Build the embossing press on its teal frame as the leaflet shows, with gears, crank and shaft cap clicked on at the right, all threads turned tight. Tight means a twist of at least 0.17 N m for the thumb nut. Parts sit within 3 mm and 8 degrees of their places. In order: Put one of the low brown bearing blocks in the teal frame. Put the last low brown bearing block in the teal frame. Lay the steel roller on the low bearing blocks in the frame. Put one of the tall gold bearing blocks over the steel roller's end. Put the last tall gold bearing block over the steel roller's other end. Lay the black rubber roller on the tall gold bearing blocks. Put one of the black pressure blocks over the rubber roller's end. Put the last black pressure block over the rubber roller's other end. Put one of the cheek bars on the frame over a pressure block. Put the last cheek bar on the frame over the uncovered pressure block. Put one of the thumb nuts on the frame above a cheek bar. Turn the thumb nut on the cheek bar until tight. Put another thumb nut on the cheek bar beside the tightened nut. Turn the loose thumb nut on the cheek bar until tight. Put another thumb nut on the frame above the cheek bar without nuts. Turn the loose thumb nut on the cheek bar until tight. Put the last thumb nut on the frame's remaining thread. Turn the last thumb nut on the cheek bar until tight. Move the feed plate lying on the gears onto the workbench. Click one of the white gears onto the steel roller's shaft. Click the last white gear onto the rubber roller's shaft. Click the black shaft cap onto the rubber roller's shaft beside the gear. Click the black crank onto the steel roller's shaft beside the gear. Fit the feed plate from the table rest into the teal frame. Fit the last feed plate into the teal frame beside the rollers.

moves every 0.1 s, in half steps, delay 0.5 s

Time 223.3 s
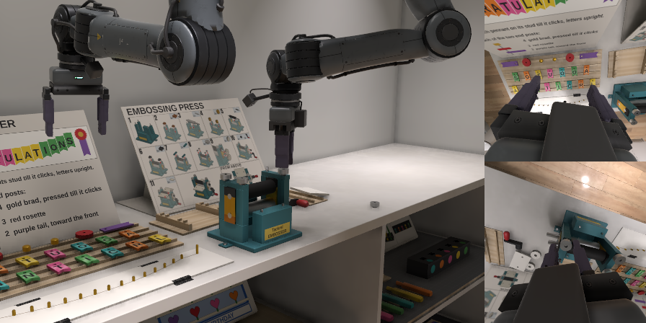C512 R523563557501600500471500404032e602492546 L415542531493599507588503548094e483500464

R559514552500452500500
R572528561500446500500
R580532570500440500500
R584532569500438500500
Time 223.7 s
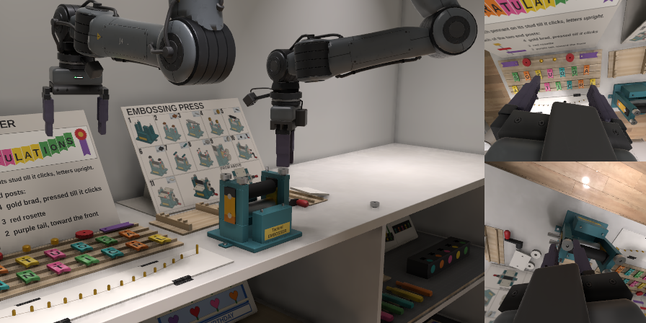C512 R525562559500600500478500402032e609488546 L415542531492599507588503548094e483500464

R581530566502438500500e434502451
R579530564502440500500e463518501
R582530571500438500500e476530532
R584532571500434500500e482536550
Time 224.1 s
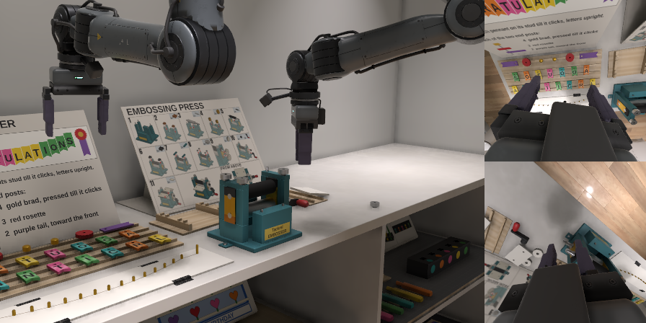C512 R536564569500600500510500400039e608482523 L415542531493599507588503548094e483500464

R584534573500434500500e506534566
R586534573500434500500e533526582
R583532575500434500500e556512592
R579536568500438500500
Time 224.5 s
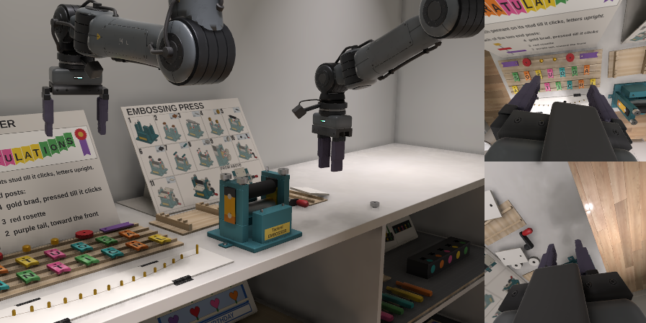C512 R557572586500600500559500420039e592484513 L415542531493599507588503548094e483500464

R558548550500456500500
R533556529500474500500
R514544511
R506524503500498500500
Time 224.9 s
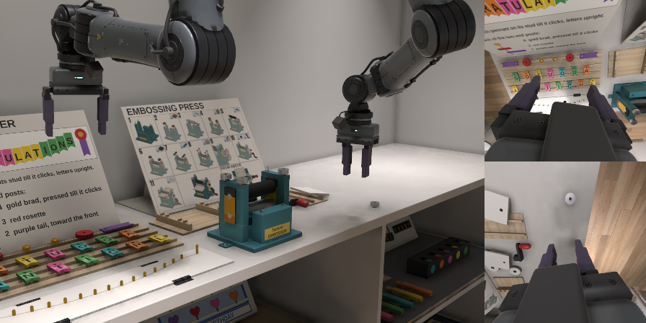C512 R576580603500600500591500460039e599490530 L415542531492599507588503548094e483500464

R500510500
hold
hold
hold
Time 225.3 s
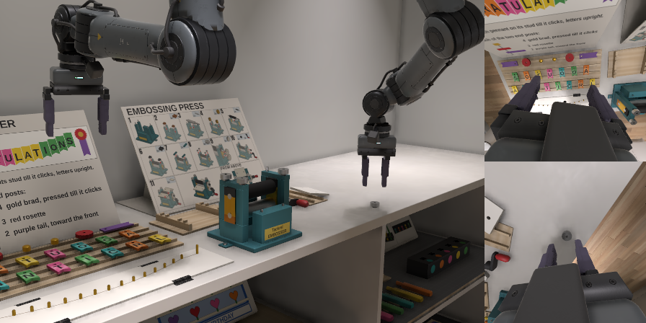C512 R587590612500600500599500488039e606489543 L415542531492599507588503548094e483500464

hold
R498512498500498500500
R500522498500494500500
R500530498500494500500
R502534498500496498500
R498528498
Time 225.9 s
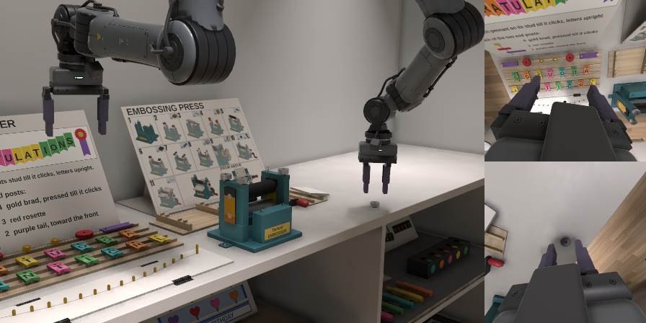C512 R587592612500600500599500488039e606489544 L415542531492599507588503548094e483500464

R500518500
R500508502
R500502500
hold
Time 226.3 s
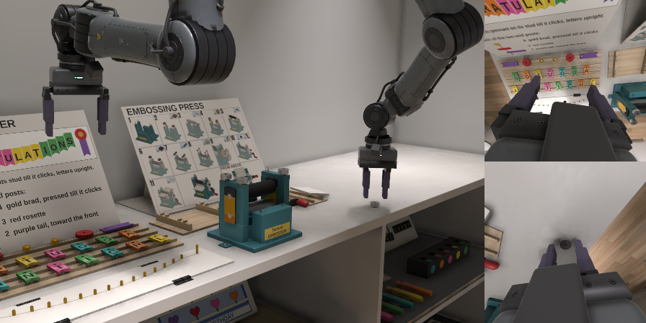C512 R588598612500600500600500492039e606490547 L415542531493599507588503548094e483500464

R500500498500500500461
R500500500
hold
hold
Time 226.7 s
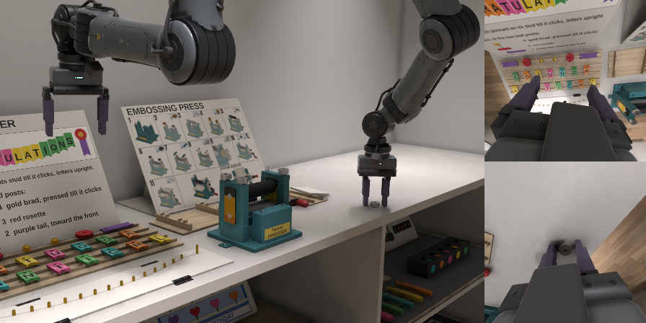C512 R587601612501600500600499492039e606490548 L415542531492599507588503548094e483500464

hold
hold
hold
hold
R496486497500494500500
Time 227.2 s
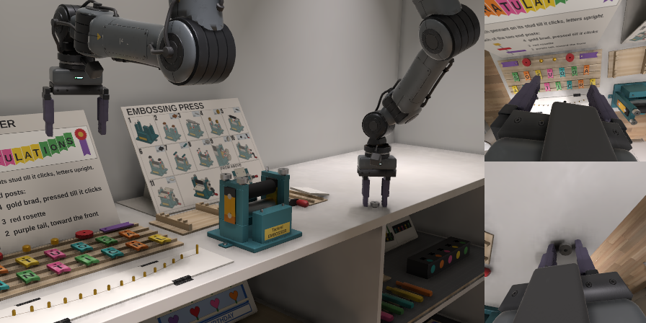C512 R587601612501600500600499492026e606490548 L415542531492599507588503548094e483500464

R489472494500484500500
R473468483500458500500
R453470471500432502500
R442468464500416502500
R437466459500408500500
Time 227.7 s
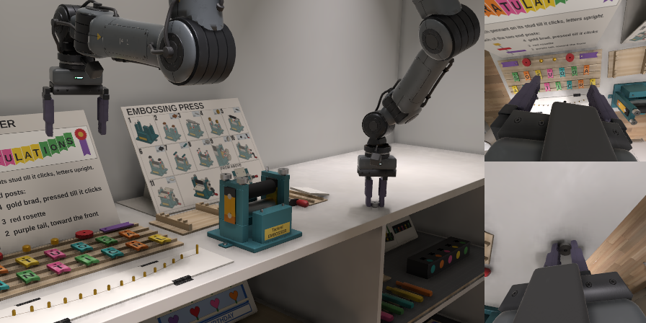C512 R587600612501600500600499494024e606490547 L415542531492599507588503548094e483500464

R435466459500406500500
R435466459498406500500
R435464459498406500500
R435464459500406502500
